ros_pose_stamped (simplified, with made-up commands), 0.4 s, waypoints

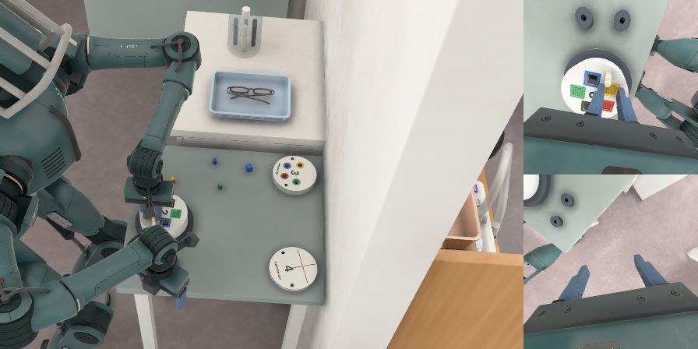R 412 -270 969, 1 0 -100, 90 -43 1, 80. L 328 -21 888, 1 0 -100, -100 -3 -1, 22. Base. Camera 616 -941 2347, -2 60 -80, 99 12 7
right_pose: {position: {x: 0.4125, y: -0.2700, z: 0.9687}, orientation: {x: 0.844, y: 0.536, z: 0.004, w: 0.001}}
right_gripper: {position: 0.0803}
left_pose: {position: {x: 0.3278, y: -0.0207, z: 0.8880}, orientation: {x: -0.717, y: 0.697, z: -0.002, w: 0.003}}
left_gripper: {position: 0.0219}
base: {forward: 0.0000, left: 0.0000, turn_left: 0.000}

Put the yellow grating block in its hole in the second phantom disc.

right_pose: {position: {x: 0.4127, y: -0.2700, z: 0.9686}, orientation: {x: 0.845, y: 0.535, z: 0.006, w: 0.001}}
left_pose: {position: {x: 0.3497, y: 0.0034, z: 0.9117}, orientation: {x: -0.752, y: 0.659, z: -0.002, w: 0.003}}
left_gripper: {position: 0.0221}
base: {forward: -0.0002, left: 0.0000, turn_left: 0.000}
